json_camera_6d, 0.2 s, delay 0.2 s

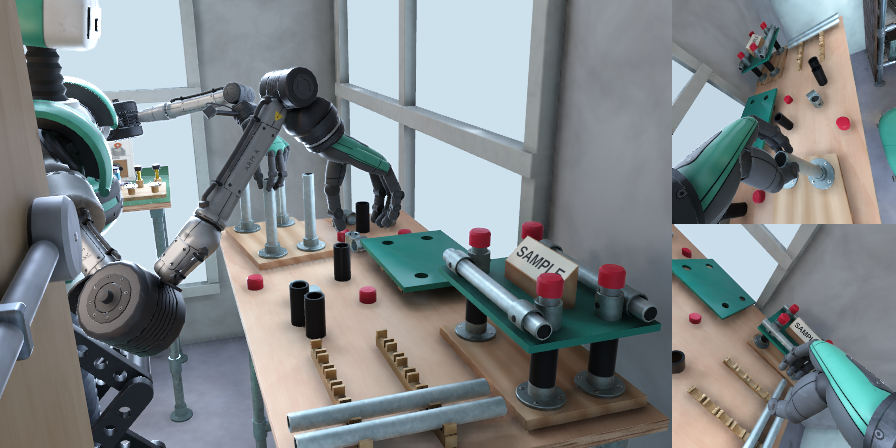R 33 -8 922, 3 95 32, 90 -17 41, 44, tips 15 18 125, 21 77 126, 3 76 126, -13 77 122, -28 79 109. L -158 -92 1474, 1 95 32, -73 -21 65, 15, tips 22 -32 123, 24 -61 124, 6 -64 125, -10 -43 56, -22 -42 51. Base. Camera 566, -3 -95 -32
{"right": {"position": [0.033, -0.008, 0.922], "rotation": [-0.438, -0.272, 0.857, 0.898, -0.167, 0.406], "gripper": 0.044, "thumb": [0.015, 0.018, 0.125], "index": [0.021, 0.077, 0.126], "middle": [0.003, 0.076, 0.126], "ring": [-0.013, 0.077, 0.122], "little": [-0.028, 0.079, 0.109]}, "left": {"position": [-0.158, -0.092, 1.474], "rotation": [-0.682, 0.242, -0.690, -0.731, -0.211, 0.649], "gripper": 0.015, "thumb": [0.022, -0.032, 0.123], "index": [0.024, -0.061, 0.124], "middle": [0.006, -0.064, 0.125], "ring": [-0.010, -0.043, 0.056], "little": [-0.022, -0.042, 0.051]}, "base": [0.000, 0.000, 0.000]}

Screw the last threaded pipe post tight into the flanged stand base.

{"right": {"position": [0.034, -0.008, 0.922], "rotation": [-0.438, -0.271, 0.857, 0.898, -0.166, 0.407], "gripper": 0.044, "thumb": [0.015, 0.017, 0.125], "index": [0.021, 0.077, 0.126], "middle": [0.003, 0.076, 0.126], "ring": [-0.013, 0.076, 0.122], "little": [-0.028, 0.079, 0.109]}, "left": {"position": [-0.154, -0.100, 1.478], "rotation": [-0.655, 0.257, -0.711, -0.756, -0.188, 0.628], "gripper": 0.021, "thumb": [0.022, -0.029, 0.124], "index": [0.024, -0.065, 0.124], "middle": [0.005, -0.067, 0.125], "ring": [-0.010, -0.043, 0.056], "little": [-0.022, -0.042, 0.051]}, "base": [0.000, 0.000, 0.000]}
